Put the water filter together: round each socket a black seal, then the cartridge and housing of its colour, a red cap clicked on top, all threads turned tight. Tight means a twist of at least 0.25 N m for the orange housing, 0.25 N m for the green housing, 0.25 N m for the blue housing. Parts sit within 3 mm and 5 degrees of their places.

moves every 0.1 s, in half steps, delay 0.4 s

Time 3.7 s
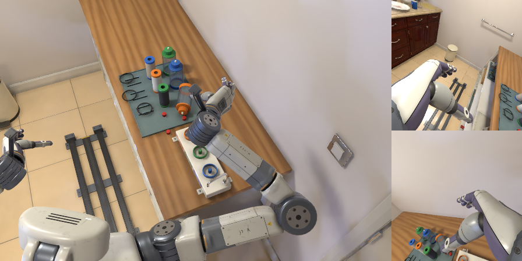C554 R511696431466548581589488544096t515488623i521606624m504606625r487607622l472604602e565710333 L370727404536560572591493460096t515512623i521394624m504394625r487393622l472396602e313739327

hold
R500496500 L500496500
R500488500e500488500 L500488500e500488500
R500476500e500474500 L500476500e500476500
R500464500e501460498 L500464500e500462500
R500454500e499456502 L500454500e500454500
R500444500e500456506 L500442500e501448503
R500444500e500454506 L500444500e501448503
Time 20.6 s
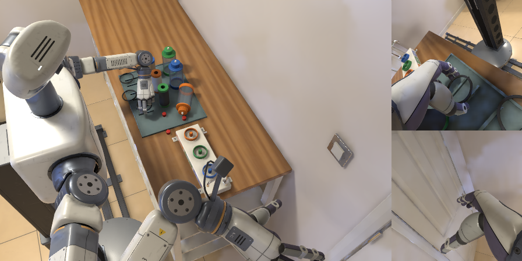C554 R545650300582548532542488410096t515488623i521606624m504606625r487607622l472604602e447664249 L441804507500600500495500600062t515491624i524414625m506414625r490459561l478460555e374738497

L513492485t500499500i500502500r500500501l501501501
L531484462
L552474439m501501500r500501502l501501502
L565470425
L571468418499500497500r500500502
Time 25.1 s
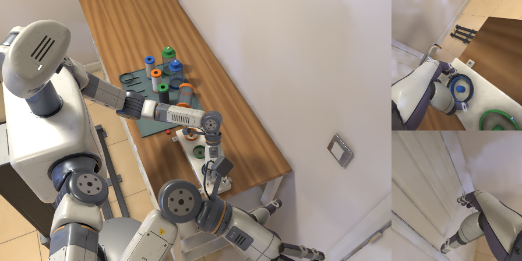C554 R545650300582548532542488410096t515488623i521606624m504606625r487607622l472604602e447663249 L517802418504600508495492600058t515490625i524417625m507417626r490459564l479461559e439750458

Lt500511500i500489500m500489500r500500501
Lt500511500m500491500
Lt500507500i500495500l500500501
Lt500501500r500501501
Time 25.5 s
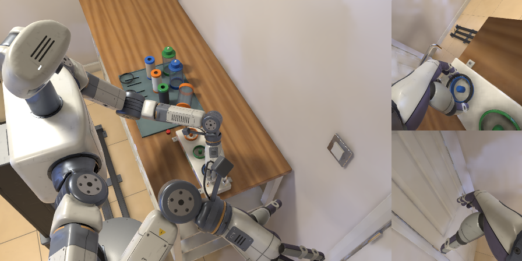C554 R545650300582548532542488410096t515488623i521606624m504606625r487607622l472604602e447663249 L517802418504600508495492600064t515492624i524413625m507414626r490459564l479461559e439750458

hold
hold
L499478502
L494454506500496500500t500502500i499498500m500498500
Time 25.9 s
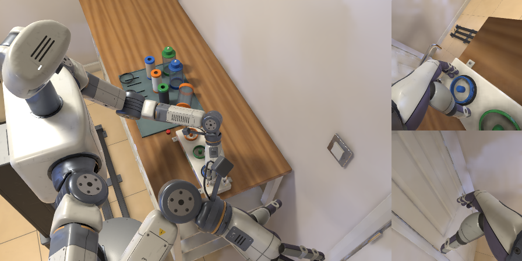C554 R545650300582548532542488410096t515488623i521606624m504606625r487607622l472604602e447663249 L517802418504600508495492600082t515502625i524405626m507405626r490460566l478461560e439750458

L477444526498488499500
L456450551498478499500e445510560
L438458574497470501500e421508581
L426462585496464501500e405508583
L420470589496462501500
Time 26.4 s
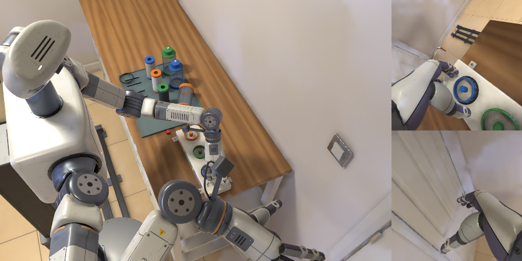C554 R545650300582548532542489410096t515488623i521606624m504606625r487607622l472604602e447663249 L515795420504600508492493599085t515503625i523403626m507404626r490460566l478461560e437750461

L419474591496460501500
L419482591496460501500
L421490592496462501500
L418496595496462501500
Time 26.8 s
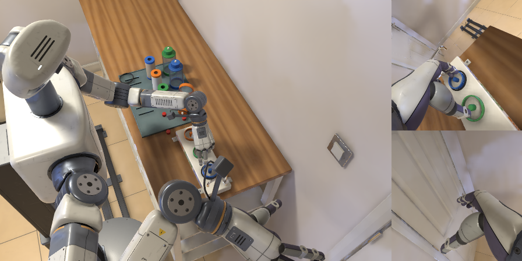C554 R545650300582548532542488410096t515488623i521606624m504606625r487607622l472604602e447663249 L499787438503600506466495594085t515503625i523403626m507403626r490460566l478461560e419752476

L418498595496462501500e378478531
L416500595496462499500e377472523
L419500593498462499500
L419502593498462499500
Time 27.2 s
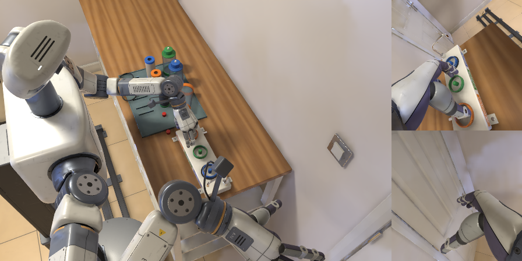C554 R545650300582548532542489410096t515488623i521606624m504606625r487607622l472604602e447663249 L486785453502600504446498584085t515503625i523403626m507403626r490460566l478461560e396750486

L419502593498460499500
L419502593496460499500e392458494
L419500593496462499500e403462483
L417500593497462497500e413468471
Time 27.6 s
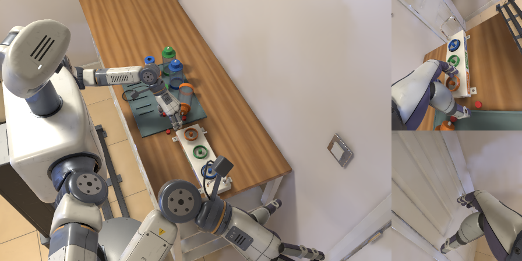C554 R545650300582548532542488410096t515488623i521606624m504606625r487607622l472604602e447663249 L468785474502600501423500564085t515503625i523403626m507403626r490460566l478461560e372743490

L416502595499462497500e419470465
L417508593499462497500e432480459
L419512591498462499500e445490455
L419524591498460499500e455498451
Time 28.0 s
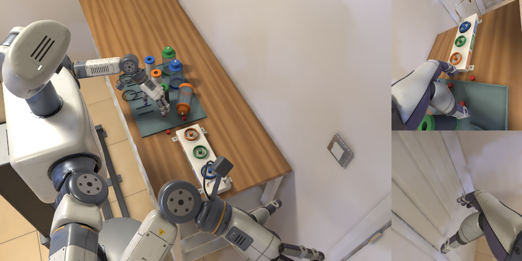C554 R545650300582548532542488410096t515488623i521606624m504606625r487607622l472604602e447663249 L454785490503600499411503545085t515503625i523403626m507403626r490460566l478461560e352735488

L422532590499458497500
L423544586499460497500
L426552583499462497500
L436554572499466497500
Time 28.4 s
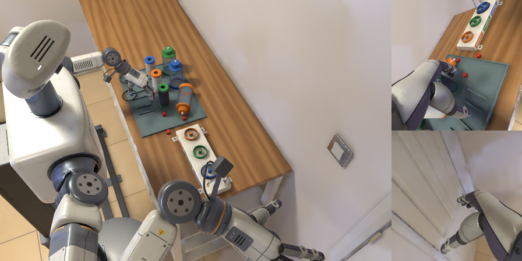C554 R545650300582548532542488410096t515488623i521606624m504606625r487607622l472604602e447663249 L436788510505600499401506516085t515503625i523403626m507403626r490460566l478461560e340733479

L452546556501472498500
L473528531502484501500
L490512511502494501500
hold
